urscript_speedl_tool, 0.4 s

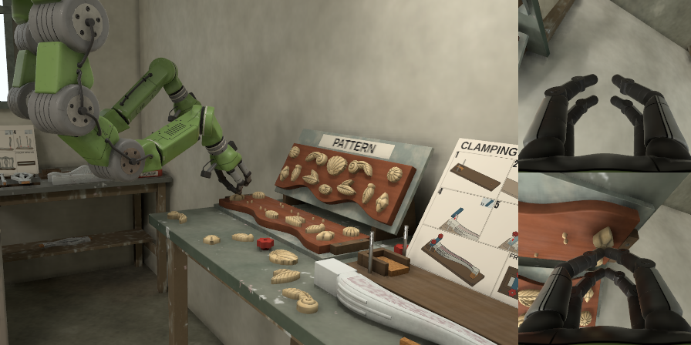R -50 300 1472, 40 80 44, -74 0 67, 0, tips 18 -6 146, 18 6 145, -18 5 147, -18 -5 147. L -185 165 1704, 45 79 40, -78 13 61, 19, tips 19 17 147, 18 -18 147, -18 -18 147, -18 17 147. Base. Camera 371, 0 17 99, 100 -2 0

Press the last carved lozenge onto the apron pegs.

speedl(in_tool([-0.037, -0.027, -0.089, -0.02, -0.03, 0.08]), a=5) # right
rq_move(255) # right
set_thumb([-0.001, -0.049, 0.012]) # right
set_index([0.000, 0.054, 0.019]) # right
set_middle([0.000, 0.060, 0.022]) # right
set_ring([0.000, -0.060, 0.021]) # right
speedl(in_tool([-0.003, -0.001, 0.007, 0.00, 0.00, 0.00]), a=5) # left
rq_move(215) # left
set_thumb([0.000, 0.000, 0.000]) # left
set_index([0.000, 0.000, 0.000]) # left
set_middle([0.000, 0.000, 0.000]) # left
set_ring([0.000, 0.000, 0.000]) # left
set_base([0.000, 0.000, 0.000])
